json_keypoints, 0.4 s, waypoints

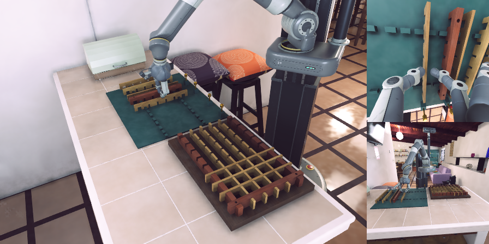R 356 -544 74, -11 -17 -98, -53 -82 21, 12, tips 0 -19 176, 30 124 158, 0 16 178, -30 125 157. Base. Camera 1379 244 794, -68 -45 -58, -51 86 -6
{"arm": {"points": [369.8, -523.5, 191.8, 364.8, -530.9, 71.1, 347.7, -557.2, 77.7], "thumb": [0.0, -18.9, 176.0], "index": [30.3, 123.5, 158.1], "middle": [0.0, 16.4, 178.2], "ring": [-30.3, 124.8, 156.8]}, "base": [0.0, 0.0, 0.000]}

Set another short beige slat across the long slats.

{"arm": {"points": [371.7, -524.0, 165.9, 366.8, -531.6, 45.1, 349.5, -558.1, 51.8], "thumb": [0.0, -19.0, 176.4], "index": [30.3, 125.0, 157.1], "middle": [0.0, 16.7, 178.3], "ring": [-30.3, 125.0, 157.3]}}
